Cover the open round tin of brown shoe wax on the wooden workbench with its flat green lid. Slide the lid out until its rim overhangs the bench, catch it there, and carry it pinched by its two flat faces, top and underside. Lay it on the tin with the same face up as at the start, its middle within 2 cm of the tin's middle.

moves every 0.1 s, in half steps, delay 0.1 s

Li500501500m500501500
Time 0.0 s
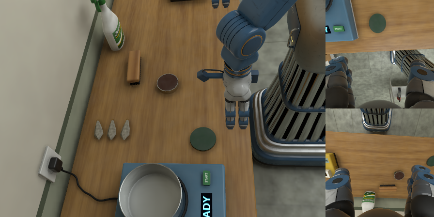C557 R519645449500600500492500400115t500428616i515570617m485570617e574560494 L520657354500600500507500600114t500572616i515429617m485429617e576560384

L496506501500510500500t500495500i500506500m500506500
L487514501500526500500t500489500i500511500m500511500
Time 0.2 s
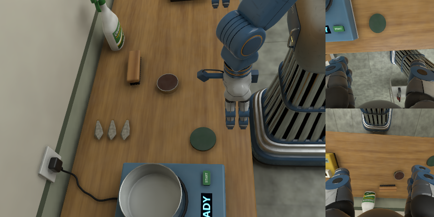C557 R519645449500600500493500400115t500428616i515570617m485570617e574560494 L519658354500600500511500599114t500571616i515431618m485431618e576560384

L480524498500534500500t500492502i500503501m500503501
L473534499500536500500t500500499i500500499m500500499
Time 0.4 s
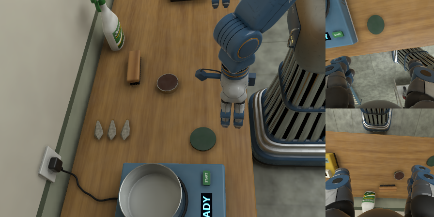C557 R519645449500600500493500400115t500428616i515570617m485570617e574560494 L517660354500600500524500597104t500564617i515437618m485437618e573562383

L471540500500538500500t500498499i500503499m500503499
R502498501 L468540501499538502500t500496501i500504501m500504501
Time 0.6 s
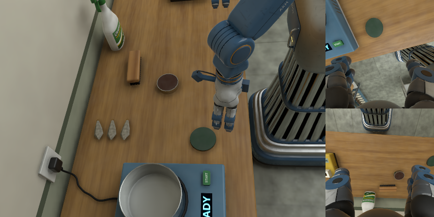C557 R519645449500600500492500400115t500428616i515570617m485570617e574560494 L514665354501600500537500593105t500565616i515437618m485437618e570566382

L471540500499536502500t500487502i500510502m500510502
L473542499500536500500t500498500i500502500m500502500
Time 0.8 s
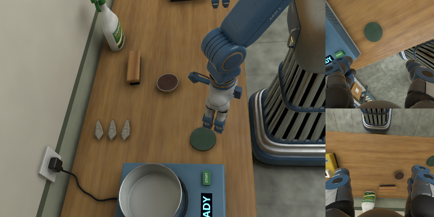C557 R519645449500600500492500400115t500428616i515570617m485570617e574560494 L510670354500600500550500587097t500560617i515440618m485440618e566569381

L473544501500536500500t500496500i500504500m500504500
L473544501499536502500t500504498i500498498m500498498
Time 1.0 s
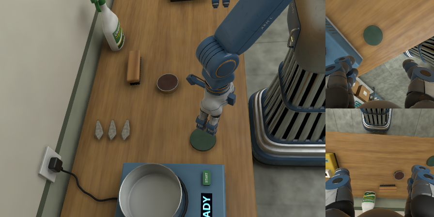C557 R519645449500600500492500400115t500428616i515570617m485570617e574560494 L508673354500600500559500581092t500558618i515442619m485442619e565571380

L477544500499536502500t500499500i500501500m500501500
L479544500500538500500t500503499i500498499m500498499
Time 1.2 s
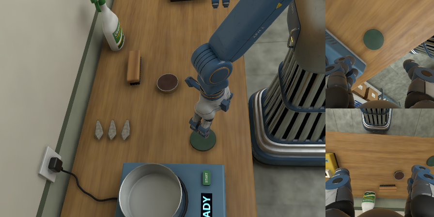C557 R519645449500600500493500400115t500428616i515570617m485570617e574560494 L504680354500600500572500569094t500559617i515442618m485442618e560578378

L479544500500538500500
L480546498499536502500
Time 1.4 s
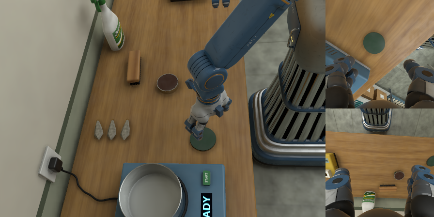C557 R519645449500600500493500400115t500428616i515570617m485570617e574560494 L503683354500600500580500560094t500559617i515442618m485442618e559580378

L482546499499536502500
L485548500500536500500i500499500m500499500
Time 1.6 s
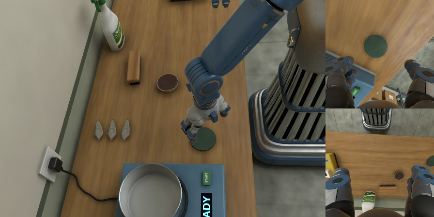C557 R519645449500600500493500400115t500428616i515570617m485570617e574560494 L500690354500600500589500546096t500560616i515441617m485441617e556587376

L489548501500536500500
L491548502499536502500
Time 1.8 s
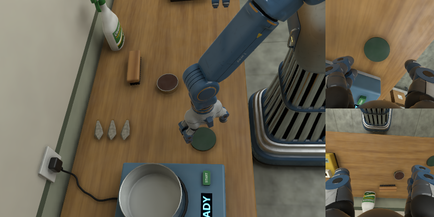C557 R519645449500600500493500400115t500428616i515570617m485570617e574560494 L499694354500600500593500536097t500561616i515441617m485441617e555589375

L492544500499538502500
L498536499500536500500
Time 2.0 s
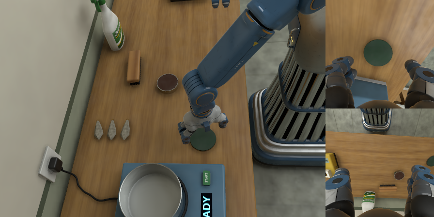C557 R519645449500600500493500400115t500428616i515570617m485570617e574560494 L498699354500600500597500522097t500561616i515440617m485440617e553593374

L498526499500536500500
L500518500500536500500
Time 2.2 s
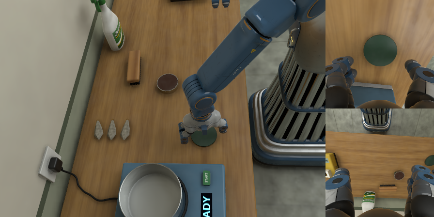C557 R519645449500600500492500400115t500428616i515570617m485570617e574560494 L497704354500600500600500505097t500561616i515440617m485440617e552598372

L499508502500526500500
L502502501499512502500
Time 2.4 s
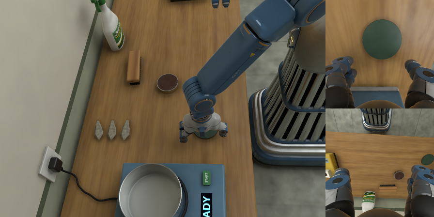C557 R519645449500600500493500400115t500428616i515570617m485570617e574560494 L497705354500600500600500495097t500561616i515440617m485440617e552599372

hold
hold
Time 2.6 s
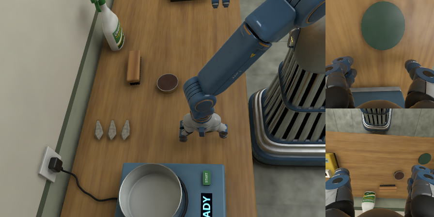C557 R519645449500600500492500400115t500428616i515570617m485570617e574560494 L497705354499600500600501492097t500561616i515440617m485440617e553599372

L503500505
L508500538
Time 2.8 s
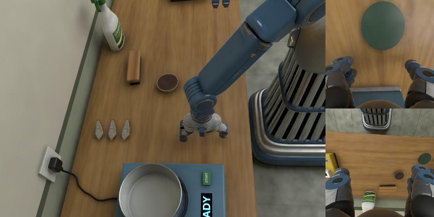C557 R519645449500600500492500400115t500428616i515570617m485570617e574560494 L497705354499600500600501492097t500561616i515440617m485440617e553599372

L518498570
L518498574
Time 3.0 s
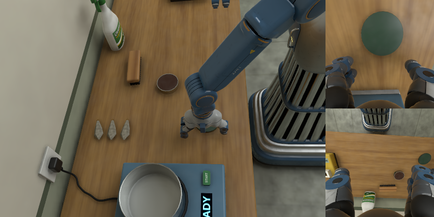C557 R519645448500600500493500400115t500428616i515570617m485570617e574560494 L498705360499600500600501492097t500561616i515440617m485440617e552597373

L515498558
L508500531
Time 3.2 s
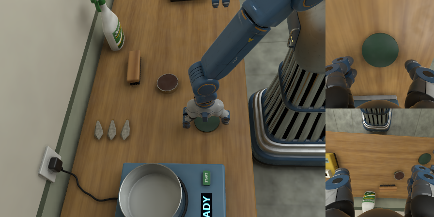C557 R519645449500600500492500400115t500428616i515570617m485570617e574560494 L501705367499600500600501492097t500561616i515440617m485440617e552594377

R501500498 L504498509
L502498501
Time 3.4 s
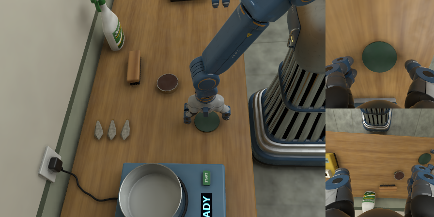C557 R519645449500600500492500400115t500428616i515570617m485570617e574560494 L501705370499600500600501492097t500561616i515440617m485440617e551592379

hold
L501502498
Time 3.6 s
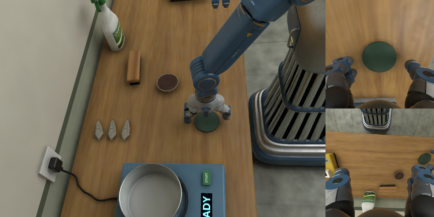C557 R519645449500600500492500400115t500428616i515570617m485570617e574560494 L501705370499600500600501492097t500561616i515440617m485440617e551592379

L501512498
L502522499
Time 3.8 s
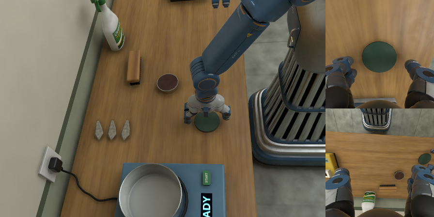C557 R519645449500600500492500400115t500428616i515570617m485570617e574560494 L501706370499600500600501492097t500561616i515440617m485440617e551593379

L502524501
L502520501
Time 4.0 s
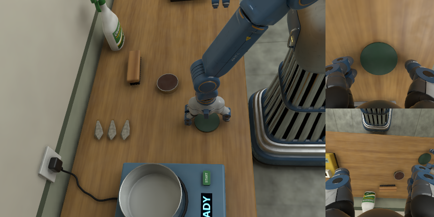C557 R519645449500600500493500400115t500428616i515570617m485570617e574560494 L501709370499600500600501492097t500561616i515440617m485440617e550595379

L509510498
L519502499
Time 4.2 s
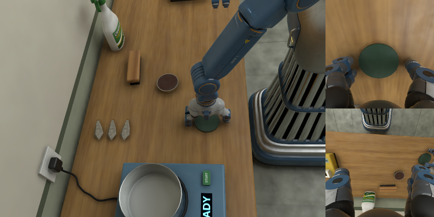C557 R519645449500600500493500400115t500428616i515570617m485570617e574560494 L502710370499600500600501492097t500561616i515440617m485440617e550596379

L534498499
L549498497
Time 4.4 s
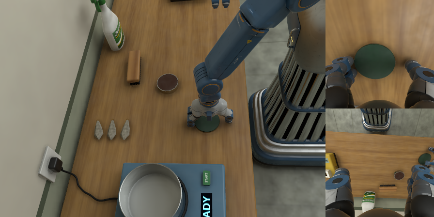C557 R519645449500600500493500400115t500428616i515570617m485570617e574560494 L504710369499600500600501492097t500561616i515440617m485440617e550595378

L564500495
L574500494
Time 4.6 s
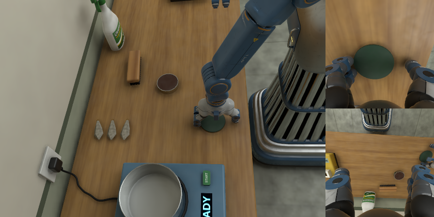C557 R519645449500600500493500400115t500428616i515570617m485570617e574560494 L510710369499600500600501492097t500561616i515440617m485440617e552592377

L579500493
L578498495
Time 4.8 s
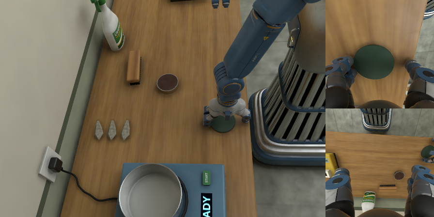C557 R519645449500600500493500400115t500428616i515570617m485570617e574560494 L519710368499600500600501492097t500561616i515440617m485440617e554589376

L568498496
L551500498501500498500
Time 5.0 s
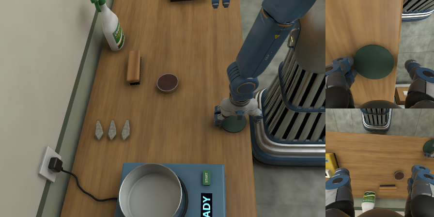C557 R519645449500600500492500400115t500428616i515570617m485570617e574560494 L527710368499600500600501492097t500561616i515440617m485440617e557586375

L534500497
L521500498
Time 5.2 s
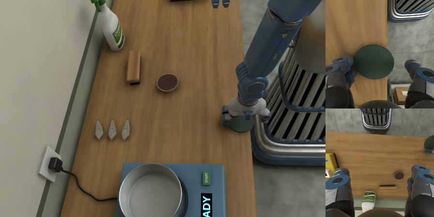C557 R519645449500600500492500400115t500428616i515570617m485570617e574560494 L532710367499600500600501492097t500561616i515440617m485440617e558584374

hold
hold
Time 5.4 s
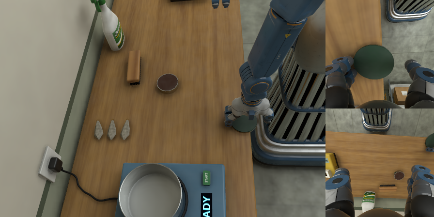C557 R519645449500600500492500400115t500428616i515570617m485570617e574560494 L534710367500600500600500492097t500561616i515440617m485440617e559583374

hold
L506498500
L513498499t500498500i500503500m500503500
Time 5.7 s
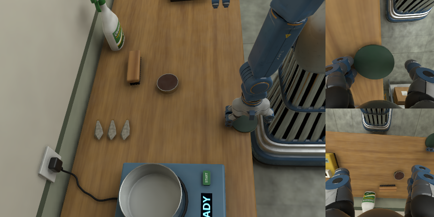C557 R519645449500600500492500400115t500428616i515570617m485570617e574560494 L534710367500600500600500492097t500561616i515440617m485440617e559583374

L508490500500500506500i500502500m500502500
L500482500501500513500t500493501i500506501m500506501
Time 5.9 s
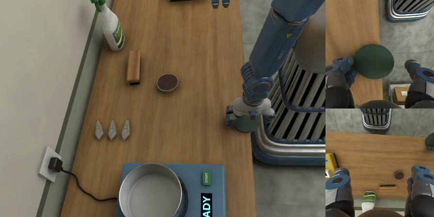C557 R519645449500600500493500400115t500428616i515570617m485570617e574560494 L535710367499600500600501492096t500560616i515441617m485441617e560582374

L501486498502500521500t500496500i500504500m500504500
L507496498502500528500t500498500i500502500m500502500
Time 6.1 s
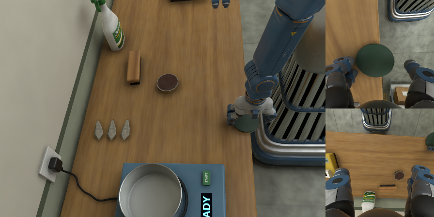C557 R519645449500600500493500400115t500428616i515570617m485570617e574560494 L535708367493600501599507492091t500557617i515444618m485444618e563580372

L513504499501500532500t500492500i500507500m500507500
L517510499501500532500t500497500i500503500m500503500
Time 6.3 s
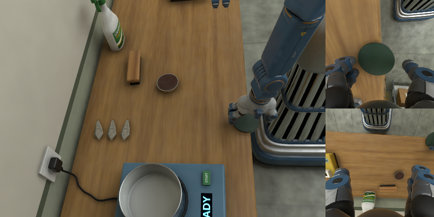C557 R519645449500600500492500400115t500428616i515570617m485570617e574560494 L536708367485599501599515492088t500556616i515445618m485445618e564580370

L519512499503500532500t500497500i500504500m500504500
L519512499503500532500t500497500i500504500m500504500
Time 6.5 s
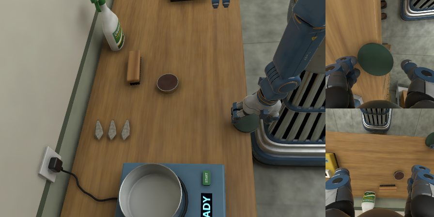C557 R519645449500600500493500400115t500428616i515570617m485570617e574560494 L537709367473596502596527492081t500552617i515448618m485448618e566581367

L520510497503500532500i500504500m500504500
L521508498501500532500i500504500m500504500
